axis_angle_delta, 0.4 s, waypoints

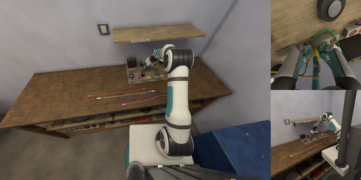R 808 34 63, 46 19 -87, 78 38 50, 25, tips 0 -21 147, 19 -7 146, 12 16 147, -12 17 147, -20 -7 146. Base. Camera 17 185 723, 58 -2 -82, -3 -100 0

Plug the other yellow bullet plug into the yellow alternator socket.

position: -3.6 -1.7 2.7; gripper: 2.4; thumb: 0.0 0.1 0.0; index: -0.1 0.0 0.1; middle: 0.0 -0.1 -0.1; ring: 0.0 0.0 0.1; little: 0.1 0.1 0.1
base: 0.0 0.0 0.0
